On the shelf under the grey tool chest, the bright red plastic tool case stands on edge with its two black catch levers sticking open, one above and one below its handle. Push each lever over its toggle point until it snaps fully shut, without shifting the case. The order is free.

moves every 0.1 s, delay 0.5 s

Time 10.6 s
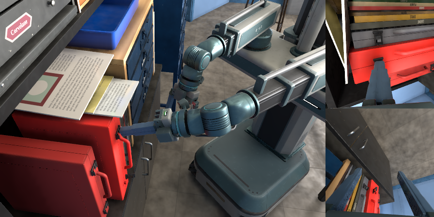C544 R512667403477594475574500433080e544608438 L475630363407534513534594495000e555608368

L505499503
hold
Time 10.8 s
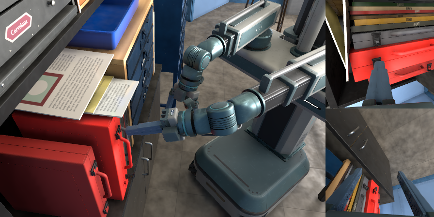C544 R512667403477594475574500433080e544608438 L481630364407534513534594495000e561608370

hold
hold
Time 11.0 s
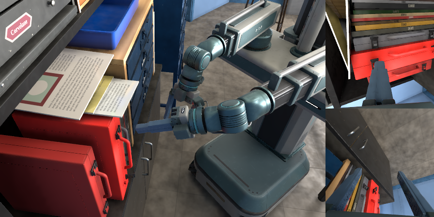C544 R512667403477594475574500433080e544608438 L486630367407534513534594495000e566608372

R500501501 L501501501
R500505501e500507501 L501506501e500507500
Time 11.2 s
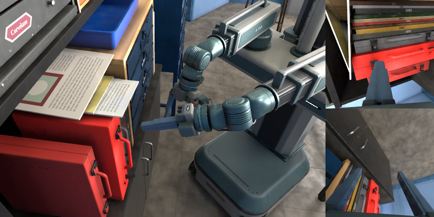C544 R512667403477594475574500433080e544608438 L487630367407534513534594495000e567608373

R501511500e500512501 L500511501e500512500
R501516500e501517500 L500516501e500517500
R501521500e500521500 L501521500e500521500
R500525501e499523499 L501525500e499523500
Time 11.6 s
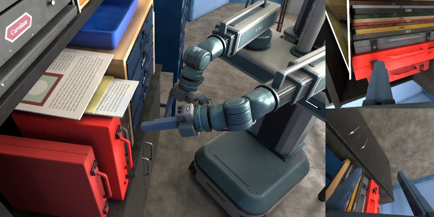C544 R512667403477594475574500433080e544609438 L487630367407534513534594495000e567609373

R500528501e497523498 L501528500e498523500
R500528500e498523498 L500527501e498523500
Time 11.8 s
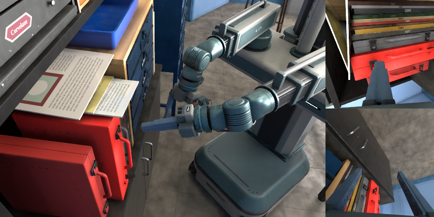C544 R512669404477594475574500433080e544611438 L487632367407534513534594495000e567611373

R501528500e499523499 L500526501e499523500
R501527500e500523500 L501524501e500523500
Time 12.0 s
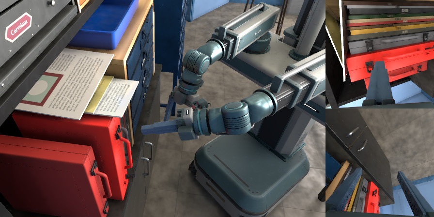C544 R512673403477594475574500433080e544615438 L487636368407534513534594495000e567615373

R501526501e500523501 L501524501e500523500
R501526501e500523501 L501523500e500523500
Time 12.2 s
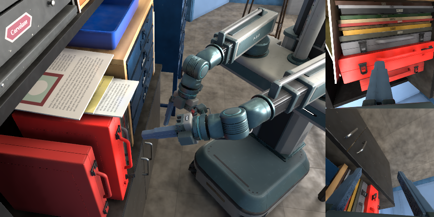C544 R512678404477594476574500433080e544620438 L487641367407535513535594495000e567620373

R501526501e500523500 L500524500e500523499
R500528500e499523499 L501525500e499523500
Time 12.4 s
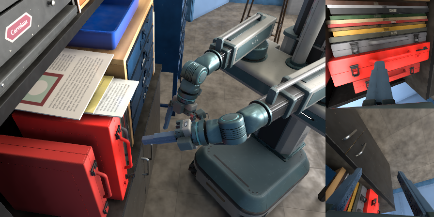C544 R512683403478595476574500433080e543625438 L487647367408536513535593495000e566625373

R500527500e499523499 L501525501e499523500
R500527500e499523500 L501524501e500523500
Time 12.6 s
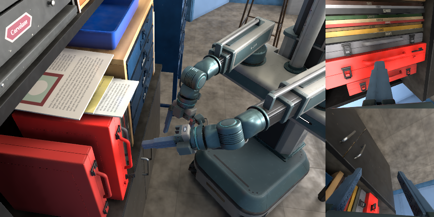C544 R512688403478595476574500433080e544630438 L487652368407536513535593495000e567630373

R501526501e500523501 L500524501e499523500
R501527500e500523500 L500525500e499523499
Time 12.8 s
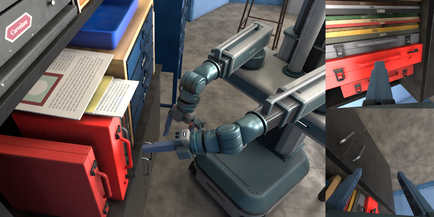C544 R512693404478594476574500433080e544635438 L487657367407536513535593495000e567635373

R501526500e500523500 L500524500e500523499
R500526500e500523500 L501523500e500523500
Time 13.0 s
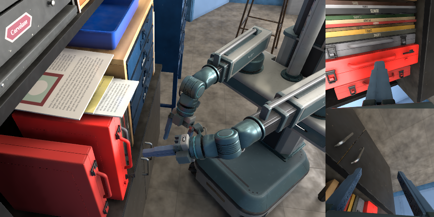C544 R512698404478595476574500433080e543640438 L487662367408536513535593495000e567640373

R500527501e499523500 L501524501e500523500
R500526500e499523500 L501524501e500523500
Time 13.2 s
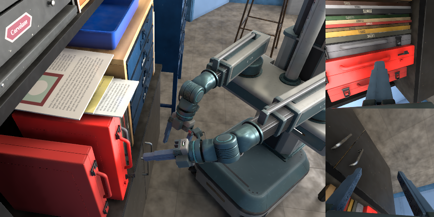C544 R512703404478595476574500433080e544645438 L487667368407536513535593495000e567645373

R501527500e500523500 L500524500e499523500
R501525500e500523501 L500523500e500523499
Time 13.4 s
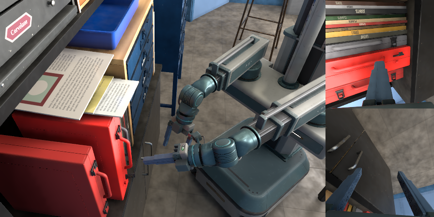C544 R512708403478595476574500433080e544650438 L487672367408536513536593495000e566650373

R500522501e502523502 L501520500e501523500
R500517501e502519503 L501515501e501519500
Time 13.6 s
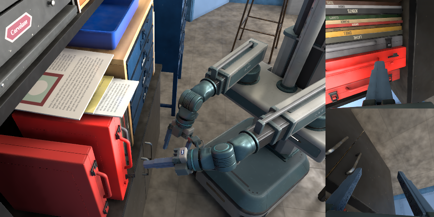C544 R512713404478594476574500433080e544655438 L487677367407536513535593495000e567655373

R500510500e501512502 L501509500e501512500
hold
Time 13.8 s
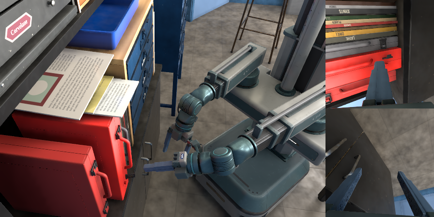C544 R512718403478594476574500433080e544660438 L487682368407536513535593495000e567660373

R501499500
hold
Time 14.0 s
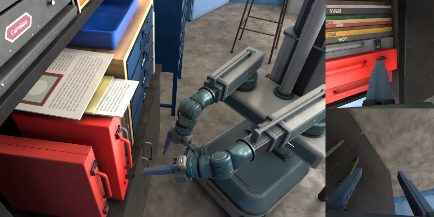C544 R512723403478594476574500433080e544665438 L487686368407535513535594495000e567665373

L500499501
hold
